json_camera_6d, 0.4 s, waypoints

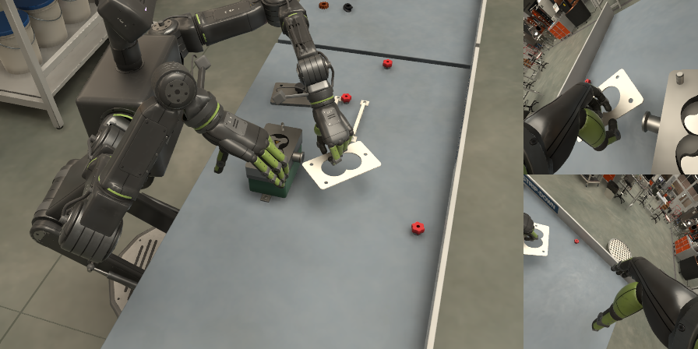R -21 -8 1038, 6 69 72, 98 7 -16, 96, tips 15 -12 123, 21 106 124, 4 106 125, -13 107 122, -28 104 102. L 166 -41 1426, 7 68 73, -43 -63 64, 7, tips 18 -30 107, 18 -62 109, 6 -44 66, -10 -40 60, -20 -37 57. Base. Camera 1092, -7 -69 -72
{"right": {"position": [-0.021, -0.008, 1.038], "rotation": [0.161, -0.717, 0.679, 0.985, 0.072, -0.157], "gripper": 0.096, "thumb": [0.015, -0.012, 0.123], "index": [0.021, 0.106, 0.124], "middle": [0.004, 0.106, 0.125], "ring": [-0.013, 0.107, 0.122], "little": [-0.028, 0.104, 0.102]}, "left": {"position": [0.166, -0.041, 1.426], "rotation": [-0.898, 0.362, -0.252, -0.435, -0.633, 0.641], "gripper": 0.007, "thumb": [0.018, -0.030, 0.107], "index": [0.018, -0.062, 0.109], "middle": [0.006, -0.044, 0.066], "ring": [-0.010, -0.040, 0.060], "little": [-0.020, -0.037, 0.057]}, "base": [0.000, 0.000, 0.000]}

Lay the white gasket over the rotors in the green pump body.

{"right": {"position": [-0.021, -0.008, 1.038], "rotation": [0.161, -0.716, 0.680, 0.985, 0.071, -0.158], "gripper": 0.096, "thumb": [0.015, -0.012, 0.123], "index": [0.021, 0.106, 0.124], "middle": [0.004, 0.106, 0.125], "ring": [-0.013, 0.107, 0.122], "little": [-0.028, 0.104, 0.102]}, "left": {"position": [0.105, -0.084, 1.410], "rotation": [-0.611, 0.606, -0.510, -0.789, -0.408, 0.459], "gripper": 0.000, "thumb": [0.019, -0.039, 0.103], "index": [0.020, -0.051, 0.103], "middle": [0.006, -0.043, 0.067], "ring": [-0.010, -0.040, 0.060], "little": [-0.019, -0.037, 0.057]}, "base": [0.000, 0.000, 0.000]}
